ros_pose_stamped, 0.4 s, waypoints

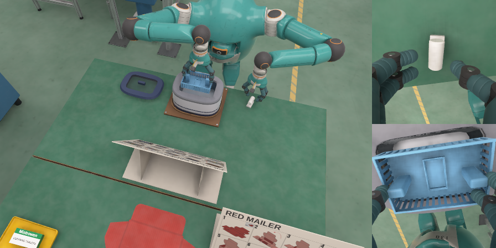R 418 -114 192, 0 1 -100, -29 -96 0, 104, tips 0 -61 146, 12 66 146, -12 53 149. L 413 160 74, 2 5 -100, -43 -90 -5, 37, tips 0 28 145, 12 -27 146, -12 -27 146. Base. Camera 1225 -101 1100, -52 -4 -86, -9 100 0
right_pose: {position: {x: 0.4177, y: -0.1144, z: 0.1918}, orientation: {x: -0.990, y: 0.144, z: 0.002, w: 0.002}}
right_gripper: {position: 0.1041}
right_thumb: {thumb_x: 0.0000, thumb_y: -0.0614, thumb_z: 0.1464}
right_index: {index_x: 0.0115, index_y: 0.0662, index_z: 0.1464}
right_middle: {middle_x: -0.0115, middle_y: 0.0534, middle_z: 0.1485}
left_pose: {position: {x: 0.4134, y: 0.1596, z: 0.0742}, orientation: {x: -0.976, y: 0.218, z: -0.002, w: 0.028}}
left_gripper: {position: 0.0375}
left_thumb: {thumb_x: 0.0000, thumb_y: 0.0280, thumb_z: 0.1451}
left_index: {index_x: 0.0115, index_y: -0.0267, index_z: 0.1461}
left_middle: {middle_x: -0.0115, middle_y: -0.0266, middle_z: 0.1463}
base: {forward: 0.0000, left: 0.0000, turn_left: 0.000}

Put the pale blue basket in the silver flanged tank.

right_pose: {position: {x: 0.4178, y: -0.1144, z: 0.1919}, orientation: {x: -0.990, y: 0.144, z: 0.002, w: 0.002}}
right_gripper: {position: 0.0898}
right_thumb: {thumb_x: 0.0000, thumb_y: -0.0520, thumb_z: 0.1476}
right_index: {index_x: 0.0115, index_y: 0.0502, index_z: 0.1484}
right_middle: {middle_x: -0.0115, middle_y: 0.0533, middle_z: 0.1486}
left_pose: {position: {x: 0.4135, y: 0.1591, z: 0.0667}, orientation: {x: -0.976, y: 0.217, z: -0.003, w: 0.027}}
left_gripper: {position: 0.0372}
left_thumb: {thumb_x: 0.0000, thumb_y: 0.0284, thumb_z: 0.1452}
left_index: {index_x: 0.0115, index_y: -0.0268, index_z: 0.1460}
left_middle: {middle_x: -0.0115, middle_y: -0.0267, middle_z: 0.1462}
base: {forward: 0.0001, left: 0.0000, turn_left: 0.000}
